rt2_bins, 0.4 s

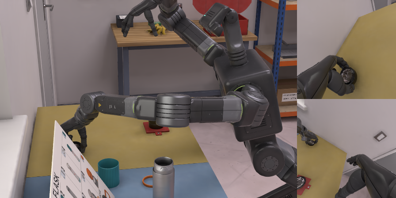R 447 -140 346, 0 0 -100, 100 0 0, 96, tips 15 -12 123, 21 106 124, 4 106 125, -13 107 122, -28 104 102. L 680 170 19, 0 0 -100, -89 46 0, 53, tips 15 -12 124, 24 -79 125, 6 -80 125, -10 -40 65, -21 -39 58. Base. Camera 425 1617 794, 0 -93 -38, -100 1 0

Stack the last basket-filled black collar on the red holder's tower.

0 128 128 128 128 128 128 0 128 128 128 128 128 128 128 128 128 128 128 128 128 128 128 122 124 148 128 128 130 158 128 119 125 128 133 127 127 134 127 128 128 126 128 128 127 128 128 128
